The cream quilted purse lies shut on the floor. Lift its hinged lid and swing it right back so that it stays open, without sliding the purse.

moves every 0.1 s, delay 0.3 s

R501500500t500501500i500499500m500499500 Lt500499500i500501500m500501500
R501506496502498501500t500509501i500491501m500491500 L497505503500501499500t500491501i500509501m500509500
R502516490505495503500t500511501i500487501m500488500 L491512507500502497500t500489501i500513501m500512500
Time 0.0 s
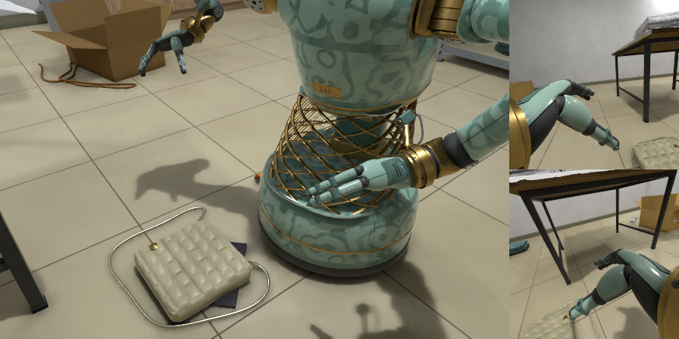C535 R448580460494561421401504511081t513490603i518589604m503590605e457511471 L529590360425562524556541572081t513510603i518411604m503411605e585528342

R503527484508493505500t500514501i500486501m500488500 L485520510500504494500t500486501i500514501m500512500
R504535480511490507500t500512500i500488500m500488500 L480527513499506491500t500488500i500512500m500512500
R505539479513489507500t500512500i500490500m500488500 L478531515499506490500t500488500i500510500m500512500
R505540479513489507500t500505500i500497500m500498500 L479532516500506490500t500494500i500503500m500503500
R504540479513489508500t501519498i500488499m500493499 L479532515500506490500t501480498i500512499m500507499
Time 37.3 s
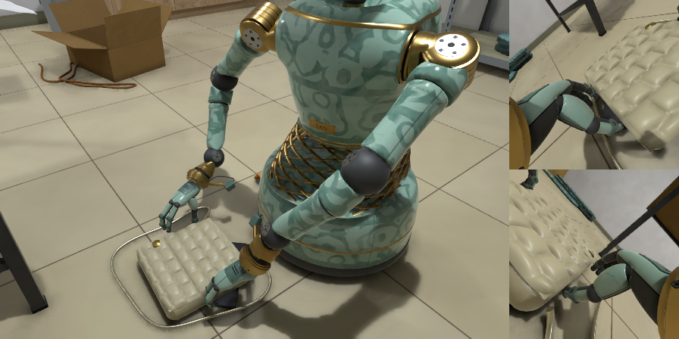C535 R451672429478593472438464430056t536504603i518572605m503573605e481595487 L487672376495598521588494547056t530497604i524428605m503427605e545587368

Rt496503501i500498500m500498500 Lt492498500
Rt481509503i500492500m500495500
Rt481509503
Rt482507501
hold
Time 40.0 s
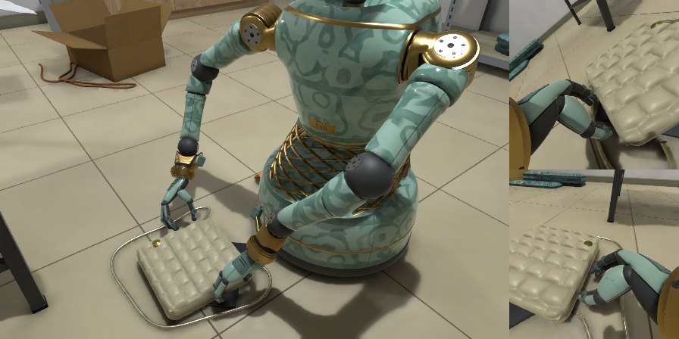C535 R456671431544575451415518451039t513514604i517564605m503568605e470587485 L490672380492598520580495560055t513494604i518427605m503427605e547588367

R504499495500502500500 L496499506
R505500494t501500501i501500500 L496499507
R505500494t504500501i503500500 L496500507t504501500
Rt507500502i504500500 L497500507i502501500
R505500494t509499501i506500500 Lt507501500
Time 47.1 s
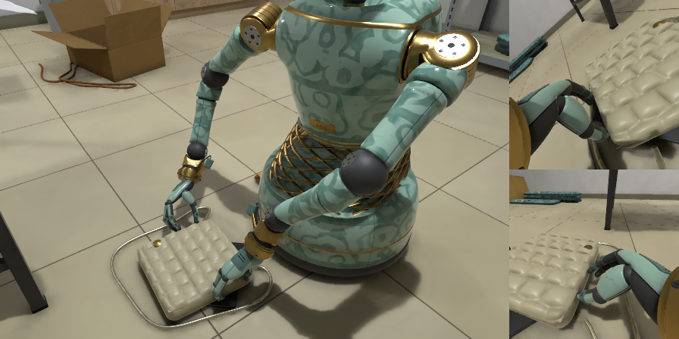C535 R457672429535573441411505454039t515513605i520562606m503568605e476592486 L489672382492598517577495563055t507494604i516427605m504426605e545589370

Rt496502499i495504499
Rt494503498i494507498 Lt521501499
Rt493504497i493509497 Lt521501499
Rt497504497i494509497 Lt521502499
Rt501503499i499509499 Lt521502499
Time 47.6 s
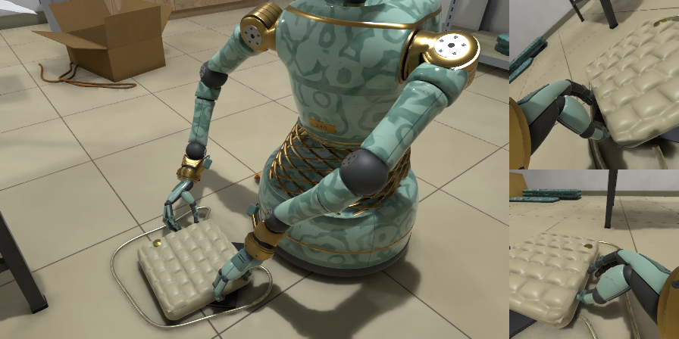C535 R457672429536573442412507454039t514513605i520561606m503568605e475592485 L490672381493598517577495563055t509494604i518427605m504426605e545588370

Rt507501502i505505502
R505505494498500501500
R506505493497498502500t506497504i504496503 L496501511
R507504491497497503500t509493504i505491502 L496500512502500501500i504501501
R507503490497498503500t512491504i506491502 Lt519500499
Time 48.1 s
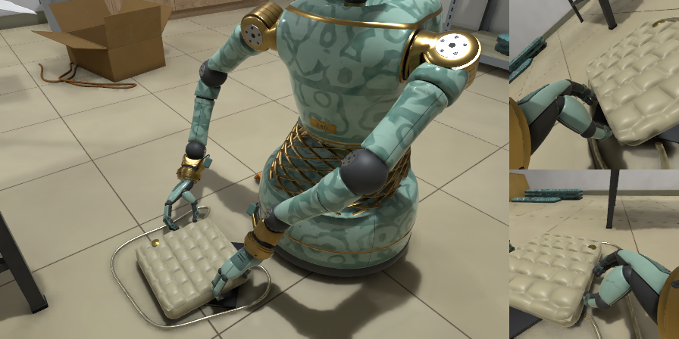C535 R457671429538573442412508453039t508517601i514568603m503569605e475591485 L489672382492598518578495563056t513495604i520427605m504426605e545588370

R508503490496498503500t514489503i506490502 L495500512t519500499
R510503489495499504500t514487502i505489500 Lt519500499i503500500
R510502489495499504500t512489500i505492499 Lt519499499
R510502489496500504500t508495498i506499498 Lt522499499i503499500
R509501489495500504500 Lt524499499
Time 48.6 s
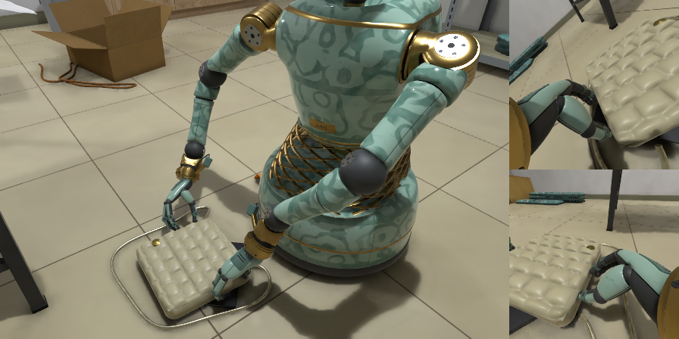C535 R457671430537573442414504450039t514514606i517563606m503568605e475592485 L489672381492598517577495563056t511495604i519428606m504426605e545589370

R509500489495500504500 Lt525499499
Rt503502499i497514501 Li504498499
Rt501503499i494520501 Lt526498499
Rt500503499i493520501
Ri494520500
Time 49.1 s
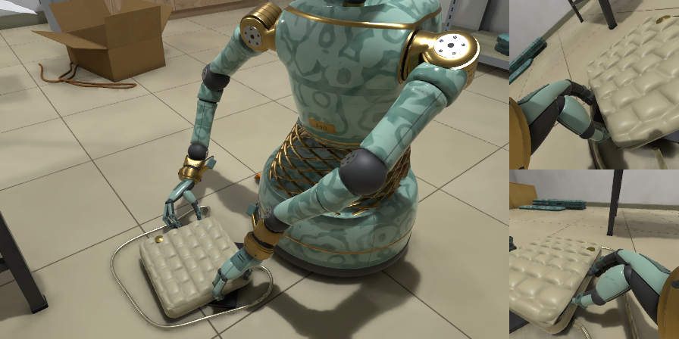C535 R457671429532573439414496450045t519504605i519556604m503568605e477593485 L489672381493598517578495563055t508495604i518428606m504426605e545588370

Ri500514499
R504505492498500502500t505501500i506505500 L496500511
R504504492496497503500 L497500510502501502500t526500499i503500501
R504503492495495505500 L497500509502502502500i503501501
R505503493495495507500 L497500508502502501500t524500499
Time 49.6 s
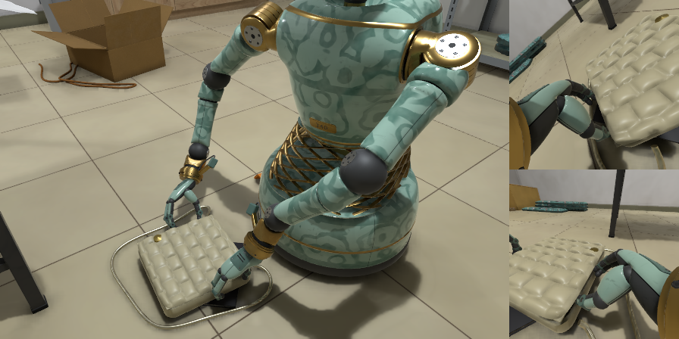C535 R458670429533572439414496448052t513507603i512576605m503569605e477593485 L489672382493598518578495562054t509493604i519426605m504426605e545588370

R505502493494496508500t503503499 L497500508502503501500i502500500
R505500494493497510500t503506498 L498500507
R505500494493498511500t503508498 L498499507501501501500
R504500496493498511500t503506498 L498499504500501500500t517498498
R505498498494498509500 L498499502t514497498
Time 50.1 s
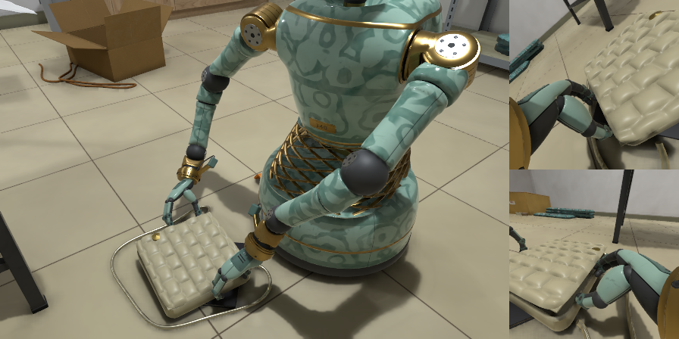C535 R457670429533572438420487442053t516509603i515579604m503568605e476594483 L489672382493598518581495559056t514495605i518427606m504426605e545588369

R505499498497498506500 Lt512497498
Lt511496499
L498498503t509496499i500498500
Lt508496499
Lt507495499
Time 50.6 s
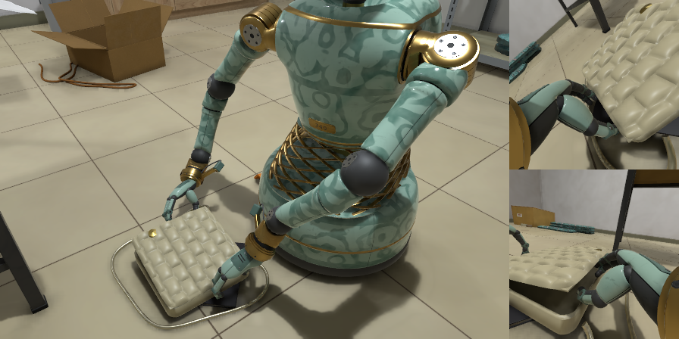C535 R457669428523569432424469443047t519517601i515584603m503568605e480598481 L489672383493598519582495557057t521497604i520428605m504426605e545588369

R500499500500500500500 L500500500500500500500t507495500i499498500
Lt506495500
Lt505496500i499498500
Lt503496500i499500500
Lt502496500i499501500
R502499499t494489504i501492501m500506500 L499499501501499501500t495494500i500504499m500505500
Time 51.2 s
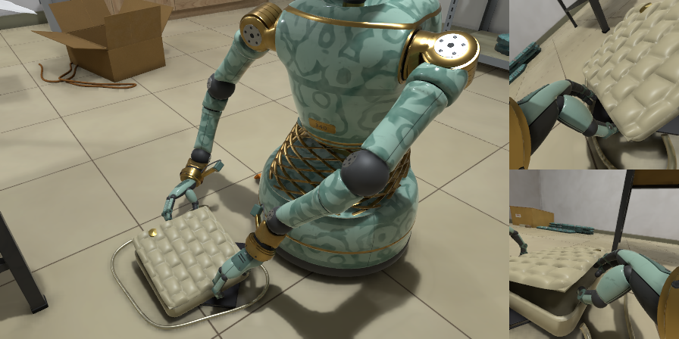C535 R457669428522569431423469444045t520517600i517581604m503568605e480598481 L490672382493598518582495556056t521495604i518426606m504426605e545588369

R503495498501501502500t493482504i501497501m500512500 L499499501504497502500t494496500i500504500
R505490497501503503500 L498500501507497504500t495499500i501500500m500501500
R506488495500504503500i502501501 L499500500508502505500t498497500i500502500m499500500
R506487494499504503500 L500500499508507505500t499497500
R507485492499504503500 L500500499510509505500
R509484491498505502500 L501500498511510505500t500497500i502502500m500501500
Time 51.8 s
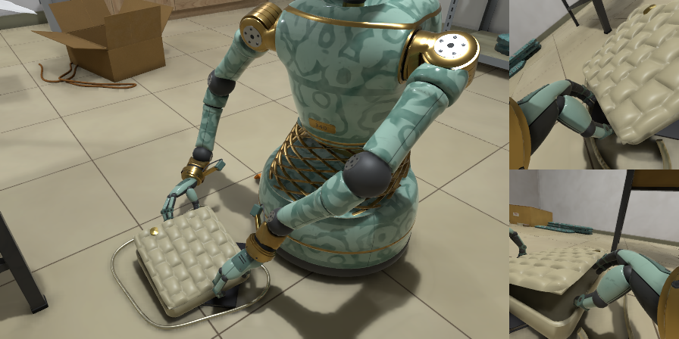C535 R457667428520570431422468446064t514502604i517579605m503578605e480596485 L489672383490597523581494558051t513493605i517428605m504430605e547589368

R508484490498505501500 L501501496509508504500t500501500
R505489494 L501501498505505503500t500501500
R502496498499500500500i501500500 Lt500501500
hold
L500499500
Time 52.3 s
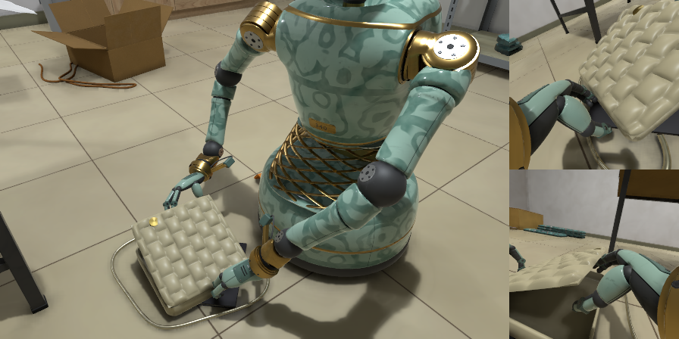C535 R461659423511569428419464454068t513499604i518579606m503580605e485593492 L489672382487590541589492545046t513489605i517431605m503430605e552591366

Ri500501500
Ri499501500 Li501500501
R502495497499501500500 L501500499502501501500
R507483491497504499500 L502501497505503502500
R511474486496506498500 L503501495508504503500i501501500
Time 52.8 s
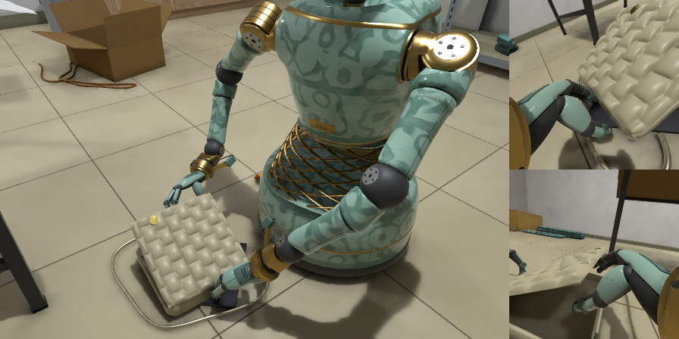C535 R461658423511568428419464454068t513499604i519579606m503580605e485593492 L489672382487589543590493544047t513490605i517431605m503430605e553592366

R513473484497504498500e507494509 L504501494508503503500
R514475484497501497500i500500499e499493506 L505501493506501503500
R514477483497499496500e497494504 L505500493504500502500i499500500
R515477483498498496500e496495502 L508498492502499502500
R516479483498497496500e496497501 L513491492500496506500
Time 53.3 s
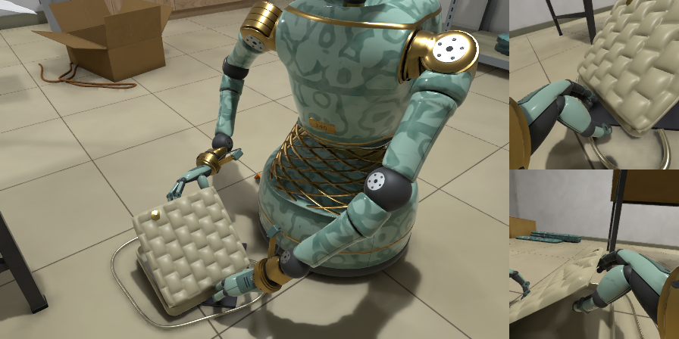C535 R466648417508565424415465461069t513499604i518580606m503580605e489591496 L491672380485584553592492538047t513490605i519432606m503430605e555595367

R516481482498496496500 L518482492499495510500
R517482481498494495500e496501498 L521472492499494512500
R518484481498492494500i500499501e489500495 L522465494498493513500
R519487481498491494500e488501493 L522459496498493514500
R520490481498491494500 L521456498498493514500
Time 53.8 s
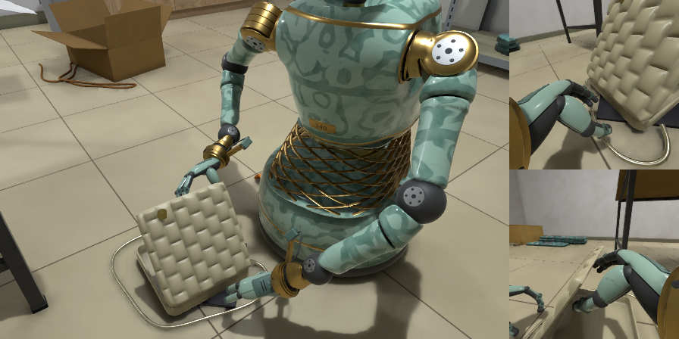C535 R474636407517561422414471458069t513499604i518580605m503580605e489589497 L497667376473580553590501543047t513490605i518431606m503430605e567596362

R520492481499491493500 L520455500498493514500
R521495481500490493500 L518457503499494514500
R522497482500490494500 L514463506499494513500
R522499482501491494500 L510472506499494511500
R521502483502491494500 L505483504
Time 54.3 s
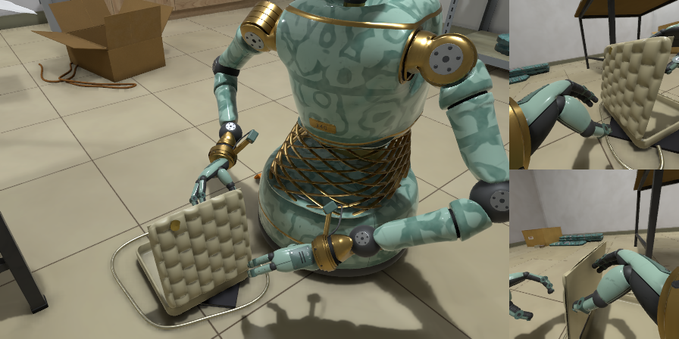C535 R486630397537555426419480445068t513499604i518579606m503580605e483591493 L508644374447572545580525554047t513490605i518431606m503430605e596596362

R521506484503490495500e495510482 L503493500
R521508485503491495500e506515485 L506502493
R520508486503491496500e513516488 L510508487501498501500
R518507489503491497500e514514490 L513512485501495500500
R513505494502493497500e510509494 L514515484502492499500
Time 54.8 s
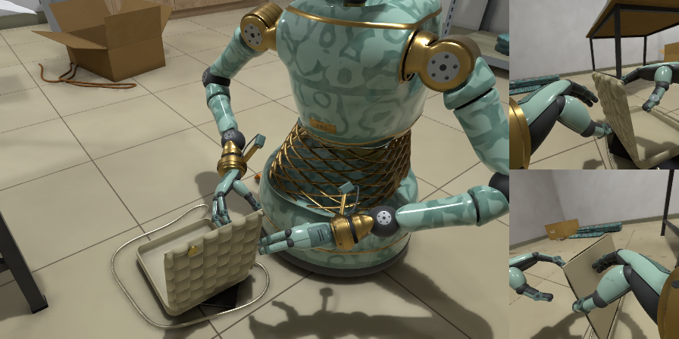C535 R498631387555553436429490431068t513499604i518579606m503580605e477595483 L511633375436566540573535559047t513490605i518431606m503430605e607596369

R505501501e503503500 L515519483502490499500
R498498507e497496506 L516523482502488499500
R491496514e493489511 L516526483503488498500
R486495520e490483516 L515529485503488498500
R482497528e487477521 L513532487503487499500
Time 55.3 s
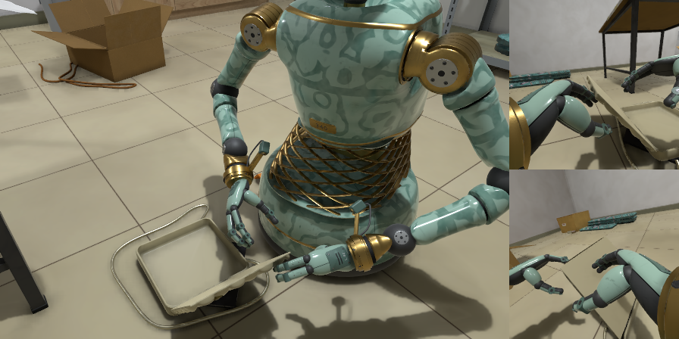C535 R505634385565552444436496423068t513499604i518579606m503580605e482601479 L519641365432565534565533569047t513490605i517431606m503430605e611598377

R477498534e486470523 L512535488503487499500
R474500538e487467522 L509535490502487499500
R473502539e490467519 L507533494502488499500
R473503537e491470515 L505531496502490499500
R477504534e493476510 L503528498502492499500e480508501
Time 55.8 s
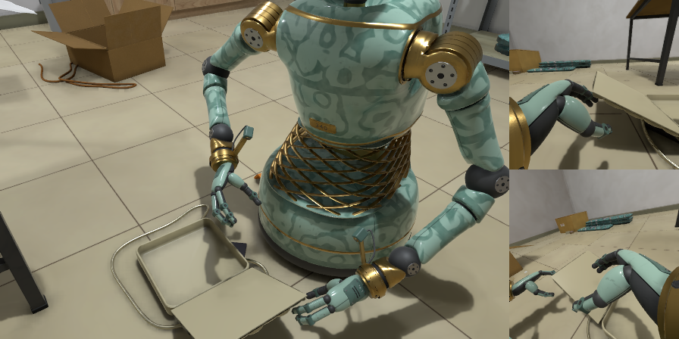C535 R495632399565552445437496423068t513499604i518579606m503580605e476590489 L526658357427565521548527584047t513490605i517431606m503430605e608604386

R482505527e495484506 L502523499e481505495
R487505519e497490503 L501518499i500499499e482503493
R493503510e499496501 L500511500e488502495
Re499499500 Le496501498
hold
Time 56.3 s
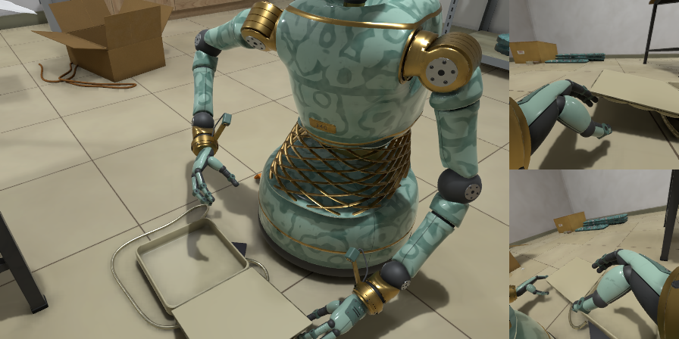C535 R483634416565552444436496423068t513499604i518579606m503580605e472575496 L528673355425565512536524590047t513490605i517431606m503430605e597609388

L500500500500499500500
hold
L500500500
L501500500
L507500499
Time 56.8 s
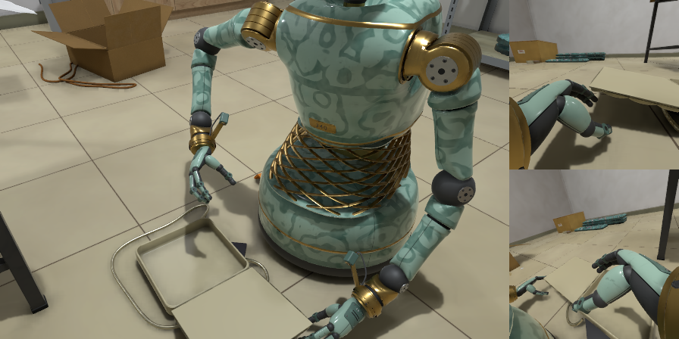C535 R482634418565552444436496423068t513499604i518579606m503580605e472574496 L528675355425565512535524591047t513490605i517430605m503430605e594609387

L515500497e508496492
L523499496500502500500e514493488
L528495495499503500500e520490487
L528485495499504501500e529484485
L527473495498506501500e536476482
L523462496498508500500e540468482
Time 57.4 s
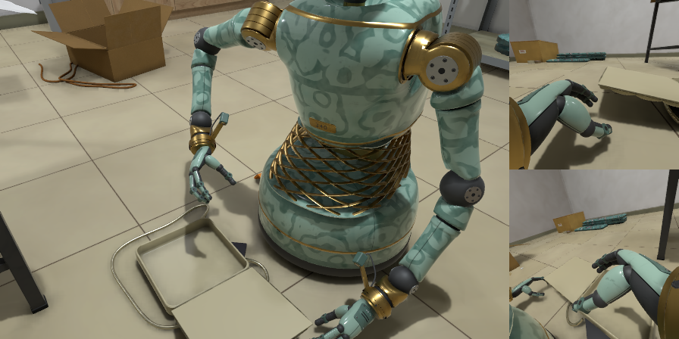C535 R482634418565552444436496423068t513499604i518579606m503580605e472574496 L534675354425565513536524590047t513490605i517430605m503430605e598607384

L517454497498508500500e537461479
L511450498499507501500e530457478
L508451499499505501500e522457479
L504459499499504501500e514464483
L502471499499503501500
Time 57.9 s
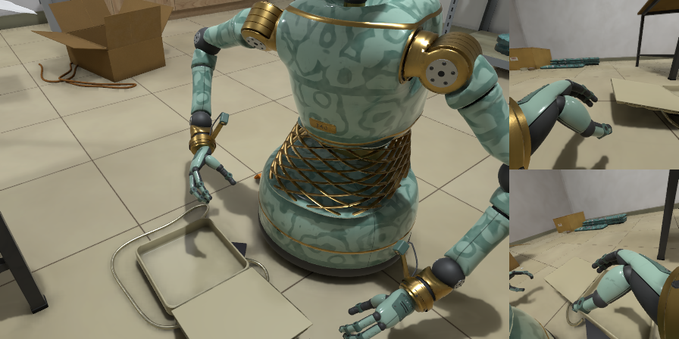C535 R482634418565552444436496423068t513499604i518579606m503580605e472574496 L547658352427566519546526585047t513490605i517430605m503430605e616593375

L501484500
hold
hold
hold
hold
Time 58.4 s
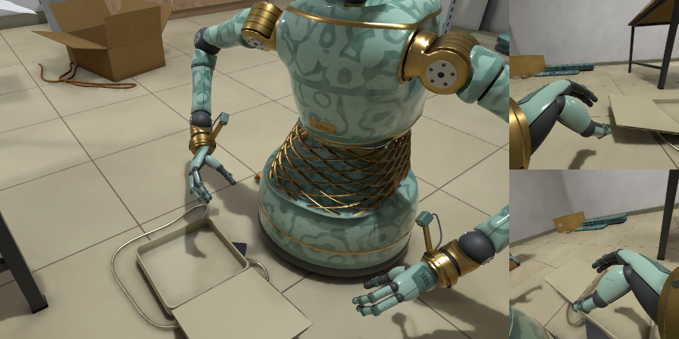C535 R482634418565552444436496423068t513499604i518579606m503580605e472574496 L550640352428566523551528581047t513490605i517430605m503430605e624576367

hold
hold
hold
hold
hold
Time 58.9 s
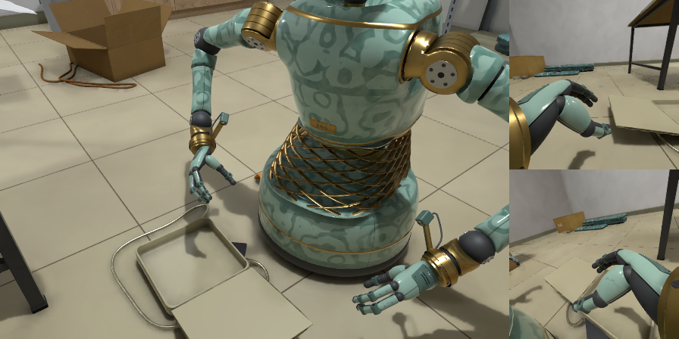C535 R482634418565552444436496423068t513499604i518579606m503580605e472574496 L550640352428565523551528581047t513490605i517430605m503430605e624576367

L500500500
hold
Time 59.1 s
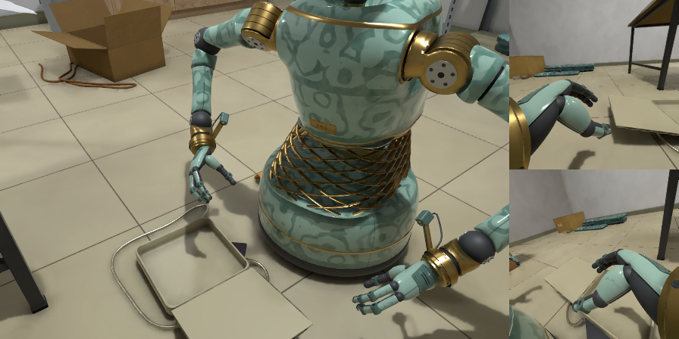C535 R482634418565552444436496423068t513499604i518579606m503580605e472574496 L550640352428565523551528581047t513490605i517430605m503430605e624576367

hold
hold
L500500500
done
